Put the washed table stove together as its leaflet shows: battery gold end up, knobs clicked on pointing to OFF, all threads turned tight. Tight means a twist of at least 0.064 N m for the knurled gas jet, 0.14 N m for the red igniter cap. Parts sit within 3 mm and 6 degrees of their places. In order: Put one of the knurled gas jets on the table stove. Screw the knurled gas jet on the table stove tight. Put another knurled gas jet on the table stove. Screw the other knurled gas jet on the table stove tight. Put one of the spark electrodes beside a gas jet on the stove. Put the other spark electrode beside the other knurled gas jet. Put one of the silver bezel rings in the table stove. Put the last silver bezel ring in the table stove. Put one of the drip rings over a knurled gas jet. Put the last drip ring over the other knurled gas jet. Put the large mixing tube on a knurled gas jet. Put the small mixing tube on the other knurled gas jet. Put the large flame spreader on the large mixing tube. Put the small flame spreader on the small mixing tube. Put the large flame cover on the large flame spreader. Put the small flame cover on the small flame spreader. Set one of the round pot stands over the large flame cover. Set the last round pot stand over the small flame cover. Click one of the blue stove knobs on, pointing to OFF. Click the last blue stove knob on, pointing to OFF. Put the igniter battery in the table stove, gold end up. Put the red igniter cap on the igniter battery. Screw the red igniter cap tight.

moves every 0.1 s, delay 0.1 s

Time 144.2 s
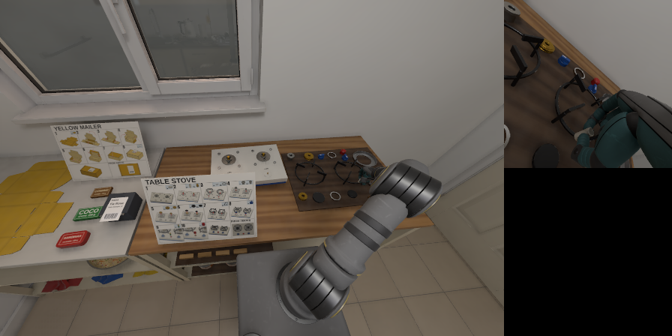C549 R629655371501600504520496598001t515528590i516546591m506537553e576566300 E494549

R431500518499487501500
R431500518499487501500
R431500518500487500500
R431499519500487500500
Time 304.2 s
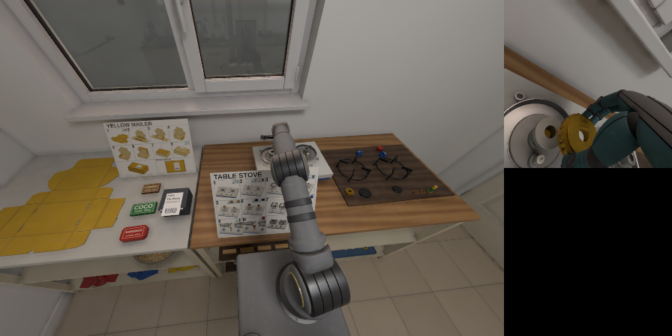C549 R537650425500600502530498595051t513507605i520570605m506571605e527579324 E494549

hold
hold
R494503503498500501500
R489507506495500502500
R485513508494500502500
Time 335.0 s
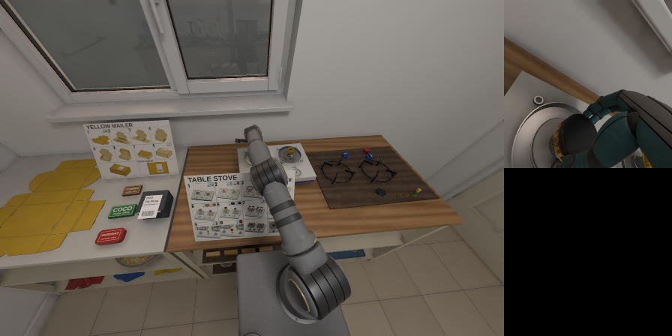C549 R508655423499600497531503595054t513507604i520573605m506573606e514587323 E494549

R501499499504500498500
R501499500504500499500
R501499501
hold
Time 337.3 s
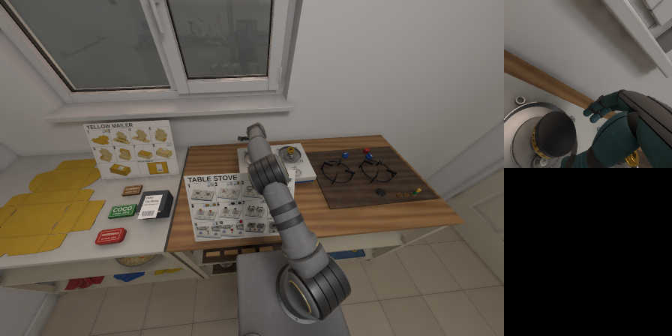C549 R513648421501600503534497594059t513505604i520576606m506577605e513579319 E494549

R565498477499515500500
R565499476499515500500
R565500476500515500500
R565500476500515500500
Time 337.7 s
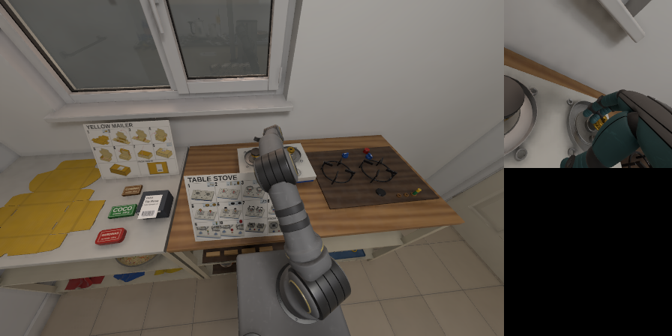C549 R536647412501600502551498586060t513503604i520575606m506576606e517571316 E494549

R565500477500515500500
R565499477499515499500
R565499477499515499500
R565500476499515500500
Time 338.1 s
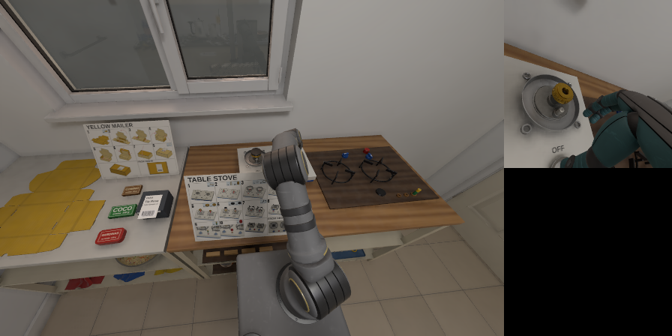C549 R558647405501600502565498576060t513503604i520575606m506576606e521567314 E494549

R565500476500515500500
R565500477500515500500
R565500477500514500500
R565500477500514500500
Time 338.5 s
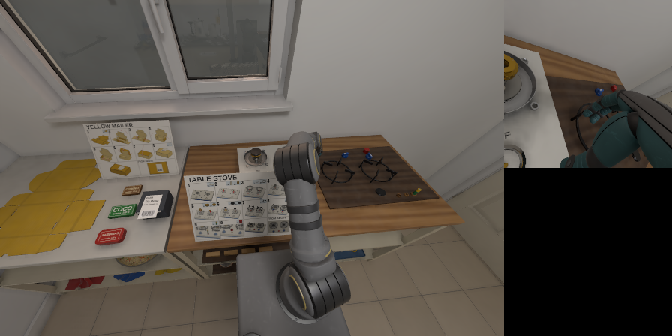C549 R580647397501600502577498563060t513503604i520575606m506576606e527566315 E494549

R565499476500514500500
R564499476500515499500
R564499477500515499500
R564500477500515500500
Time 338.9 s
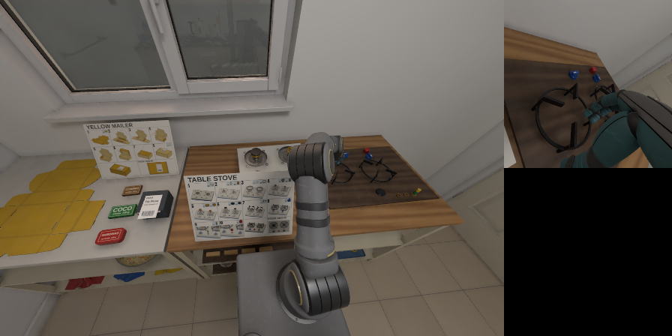C549 R602647389502600501587498549060t513503604i520575606m506576606e535566316 E494549

R565500477500515500500
R565500476500515500500
R565500476500515500500
R564500477500514500500
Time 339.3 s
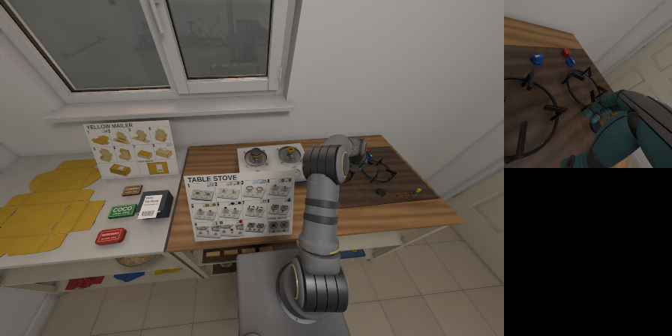C549 R624647381502600501594498533060t513503604i520575606m506576606e545569319 E494549

R562500478500514499500
R557500479500513499500
R545500483500510499500
R531499488500507500500
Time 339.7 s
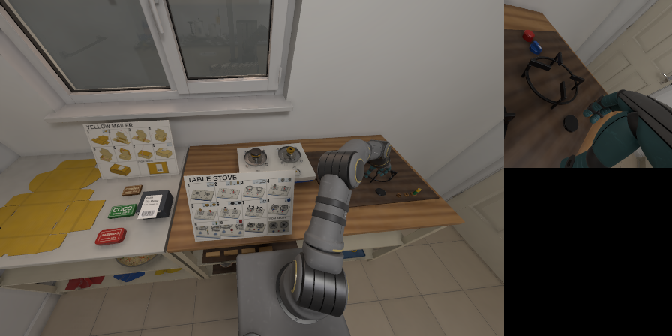C549 R642647374502600500598498519060t513503604i520575606m506576606e557576321 E494549

R517500494
hold
hold
hold
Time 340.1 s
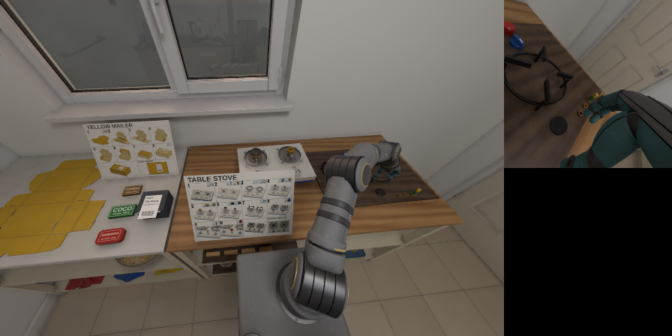C549 R651647371502600500599498513060t513503604i520575606m506576606e563579320 E494549

hold
hold
R499499500
hold
R499499501
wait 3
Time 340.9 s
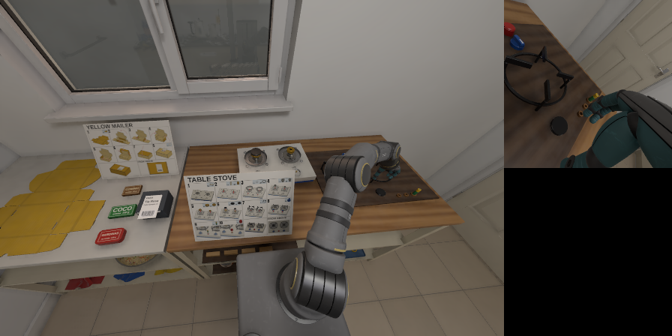C549 R650647371502600500599498513060t513503604i520575606m506576606e562579321 E494549

hold
B500496500
B498483500
B496467499
B494456499
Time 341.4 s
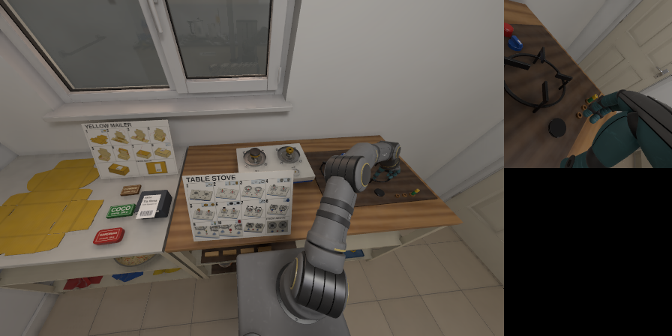C549 R651646371502600500599498513060t513503604i520575606m506576606e562579320 E494549

B494457499
R499500500 B495467500
B498483500
hold
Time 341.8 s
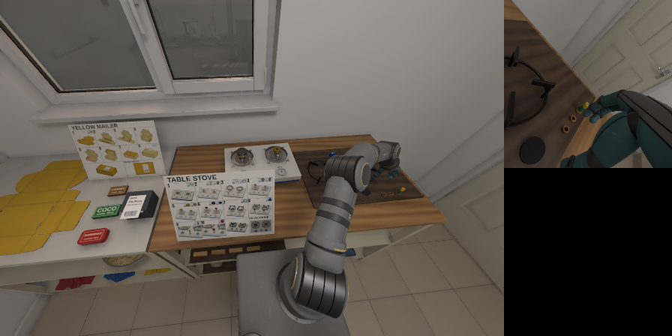C549 R650647371502600500599498513060t513503604i520575606m506576606e560579321 E494549

hold
hold
hold
hold
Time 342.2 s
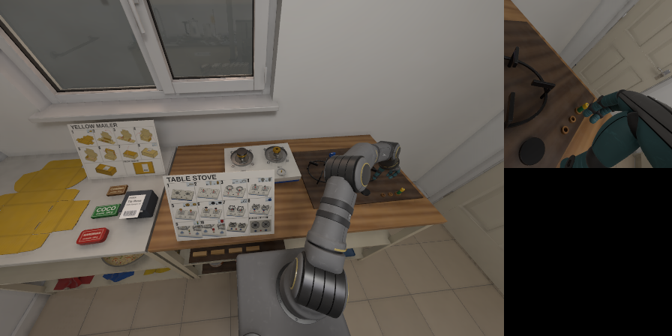C549 R650647371502600500599498513060t513503604i520575606m506576606e562579321 E494549

hold
R499509502
R499520503
R499537506
R499549507
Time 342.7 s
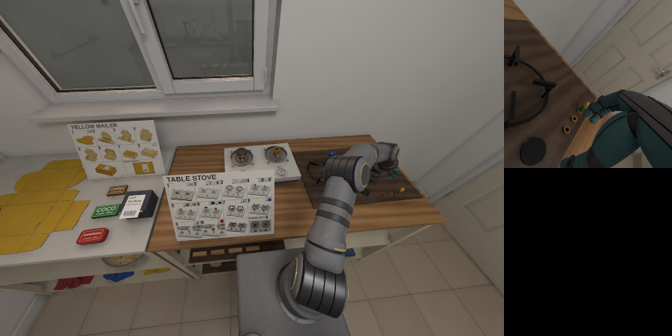C549 R650649372502600500599498513060t513503604i520575606m506576606e562581321 E494549

R499558507
R499559506
R499551503
R500541502
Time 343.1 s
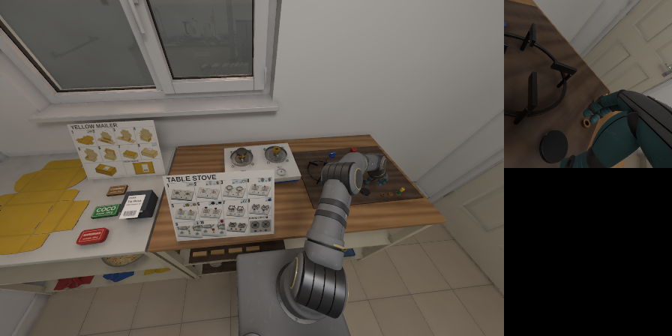C549 R650667374502600500599498513060t513503604i520575606m506576606e565591325 E494549

R500528501
R500520500
hold
hold
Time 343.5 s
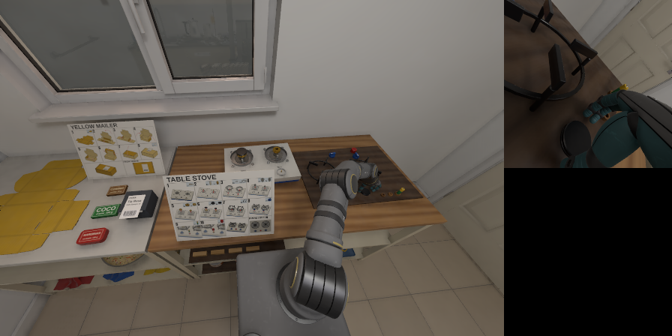C549 R650678374502600500599498513060t513503604i520575606m506576606e566599326 E494549

R500500500
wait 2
R500500500t500505500i500496500m500495500
hold
Rt500505500i500496500m500495500
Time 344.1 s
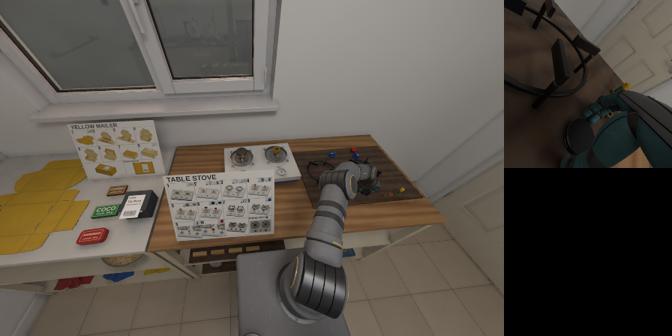C549 R650680374502600500599498513056t513505604i520573606m506574606e566600326 E494549

Rt500505500i500496500m500495500
Rt500505500i500496500m500495500
Rt500505500i500495500m500495500
Rt500505500i500495500m500495500
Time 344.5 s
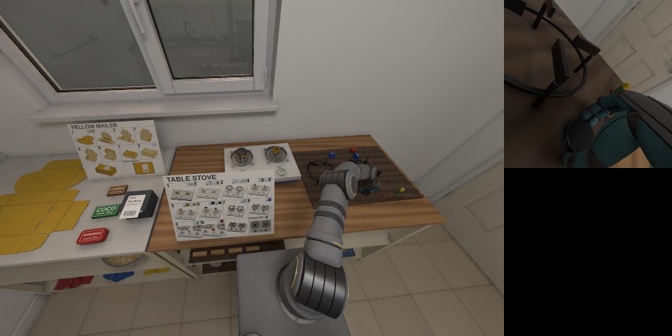C549 R650680374502600500599498513046t513509604i520569606m505568606e566600326 E494549

Ri500495500m500494500
Rt500499500i500495500m500500499
Rt500501500i500499500m500499499
Rt500506500i500498500m500497499
Rt500511499i499497499m500494499
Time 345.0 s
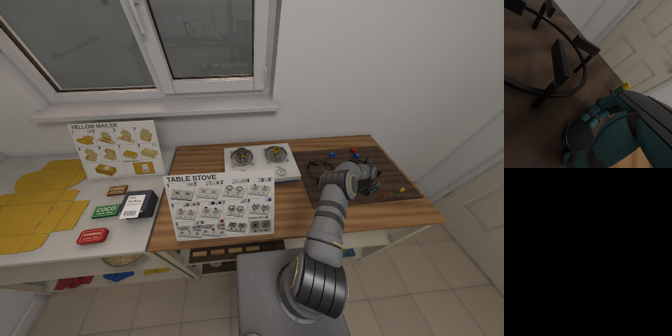C549 R650680374502600500599498513042t513510605i520564606m506565605e566600326 E494549

Rt501513499i499495499
hold
Rm500494499
hold
Ri500495499
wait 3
R500490500500499500500
R500477500500497500500
R499457501500492500500
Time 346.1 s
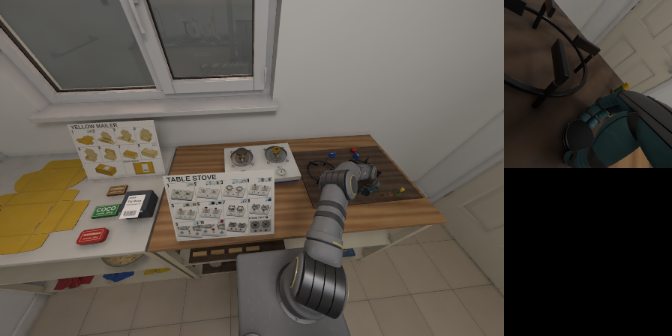C549 R650680374502600500599498513040t513511605i520563605m506564605e566599326 E494549

R497443502500486500500
R491436505500482500500
R482438509500479500500
R469448515500478500500
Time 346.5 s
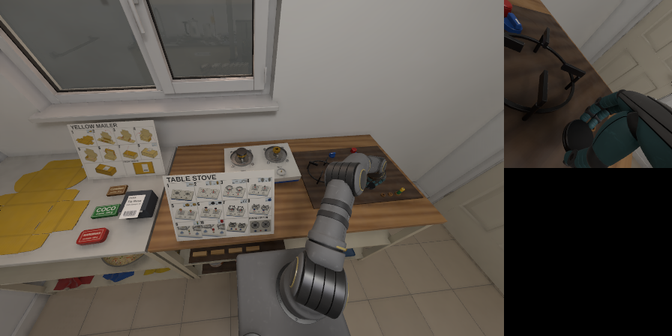C549 R649663375502600501596498526040t513511605i520563605m506564605e566586322 E494549

R458459521500478500500
R449473526500479500500
R444484530500480500500
R441493531500481500500
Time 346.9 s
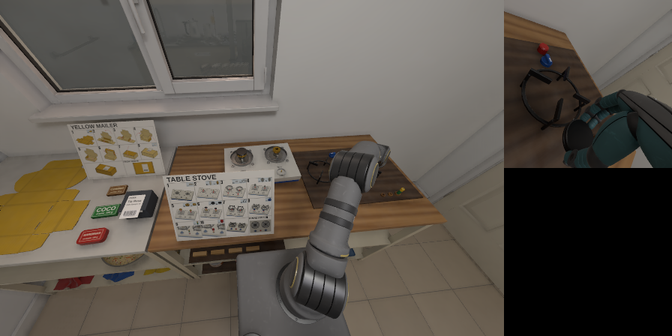C549 R637648381502600501587498550040t513511605i520563605m506564605e561571316 E494549

R440498531499482501500
R439499531499482501500
R439500532500482501500
R439500531500482500500
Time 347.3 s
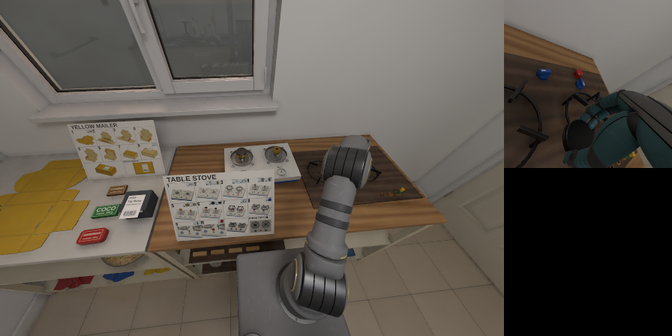C549 R616647391502600501574498567040t513511605i520563605m506564605e554567315 E494549

R440500531500483500500
R440499531500483500500
R440499531500483500500
R439499531500482501500
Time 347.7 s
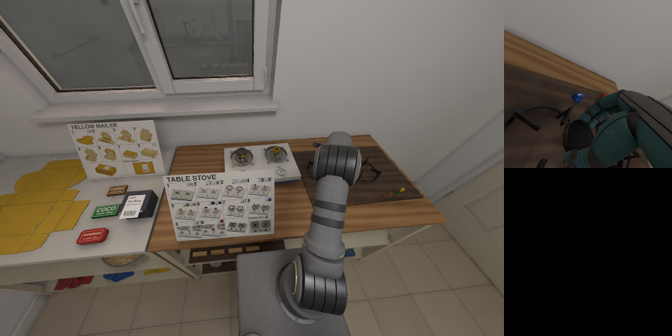C549 R596647402502600501558498581040t513511605i520563605m506564605e549566316 E494549

R440500531500482501500
R440499531500483501500
R440500531501483500500
R439499531501483500500
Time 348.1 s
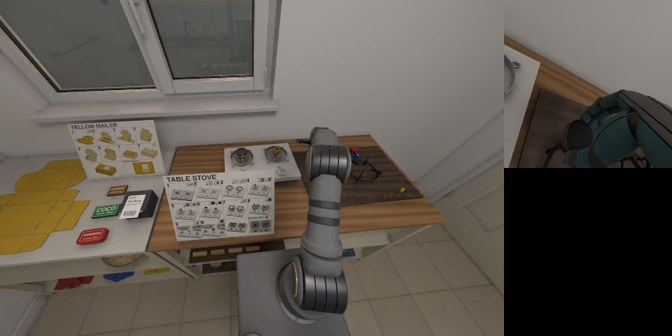C549 R575647412501600501540498592040t513511605i520563605m506564605e545569318 E494549

R440500531501482500500
R443499530500483500500
R447500528500484500500
R458499522500488501500
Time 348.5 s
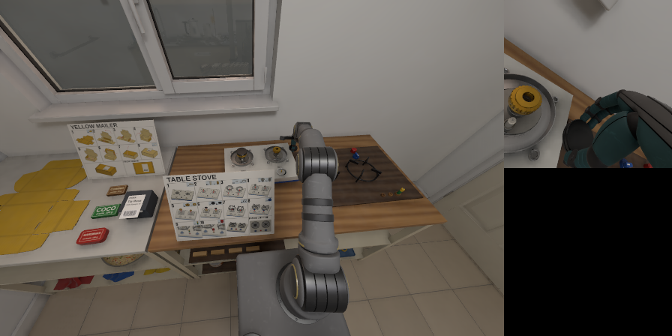C549 R555647423501600502521498598040t513511605i520563605m506564605e541574323 E494549

R471499515501491501500
R484499508
hold
hold
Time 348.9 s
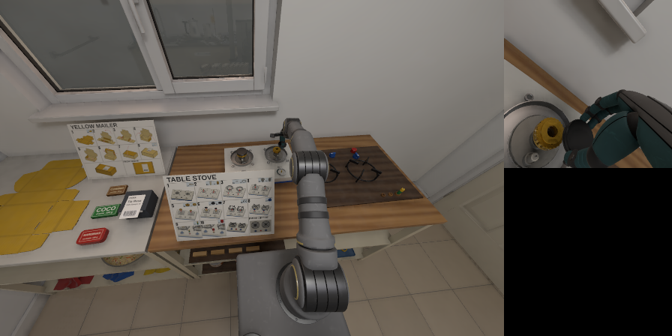C549 R543647429500600502509498600040t513511605i520563605m506564605e539580326 E494549

hold
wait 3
R502499499
hold
hold
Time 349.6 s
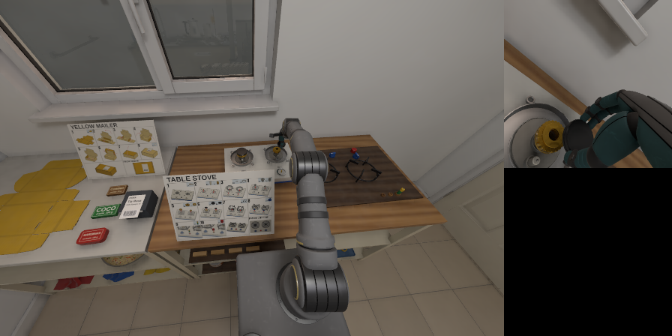C549 R542647429500600502509498600040t513511605i520563605m506564605e539581326 E494549

hold
R494504501497500500500
R489508503495500500500
R485514505494500500500
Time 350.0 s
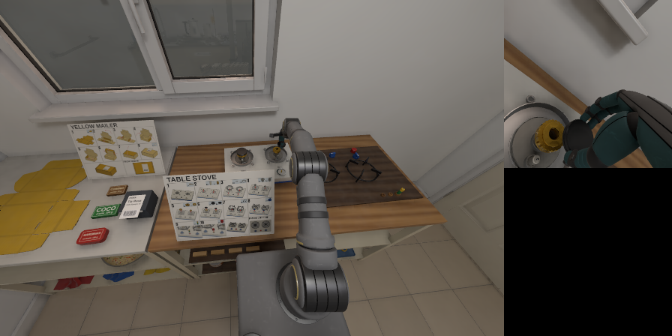C549 R542647429500600501509499600040t513511605i520563605m506564605e539581326 E494549

R486516505495500500500
R490516503
R495513501
R499509500
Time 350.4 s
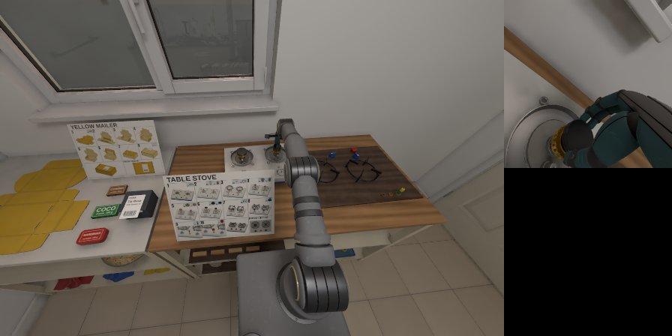C549 R538652430500600495508505600040t513511605i520563605m506564605e537589329 E494549

R501506500500500501500
hold
R501502499
hold
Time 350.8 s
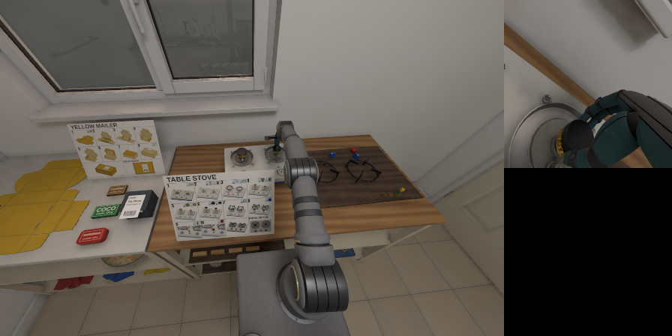C549 R537655431499600495508505600040t513511605i520563605m506564605e537590330 E494549

R500500498
R500500497
R500500496
R500500497503500499500
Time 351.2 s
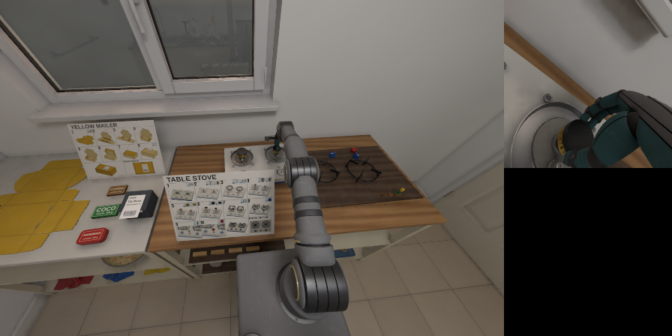C549 R537655430499600495508505600040t513511605i520563605m506564605e537590330 E494549

R500500498505500499500
R500500499506500499500t501512498m499493498
R501499500505500500500
hold
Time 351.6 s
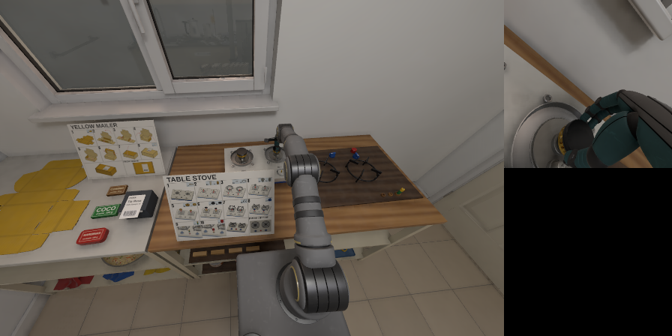C549 R537655430500600500508500600040t513511605i520564605m505564605e537586328 E494549

hold
hold
R500499500
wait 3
Rt500506499i499498500m500497499
Rt500500501i500499500m500499500
